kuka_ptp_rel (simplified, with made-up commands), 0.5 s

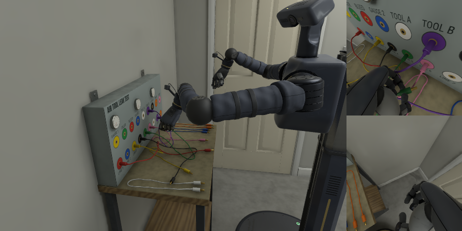R joints 56 70 -35 119 79 -97 91, 466 -301 1051, -8 52 -85, 70 -58 -42, 11, tips 17 28 106, 17 66 108, 6 43 74, -10 40 66, -22 39 60. L joints 83 30 -88 93 56 -90 141, 617 117 936, 23 -39 -89, -37 -88 29, 0, tips 18 -36 106, 18 -58 108, 6 -44 63, -10 -41 57, -21 -41 52. Torso joints 681. Base. Camera 171 988 1369, 40 -85 -35, -91 -41 -5

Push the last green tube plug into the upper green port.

R: PTP_REL {A1 0.16, A2 -0.15, A3 -0.03, A4 0.17, A5 -0.06, A6 -0.22, A7 0.23}
R: GRIP(10.8)
L: PTP_REL {A1 -0.01, A2 0.22, A3 0.01, A4 0.18, A5 0.01, A6 0.08, A7 0.00}
L: SET_thumb({thumb_x -1.1, thumb_y 8.9, thumb_z 6.0})
L: SET_index({index_x -1.7, index_y -6.8, index_z 5.9})
L: SET_middle({middle_x 0.0, middle_y -0.2, middle_z -1.7})
L: SET_ring({ring_x -0.5, ring_y -2.4, ring_z -1.1})
L: SET_little({little_x -0.8, little_y -2.2, little_z -1.9})
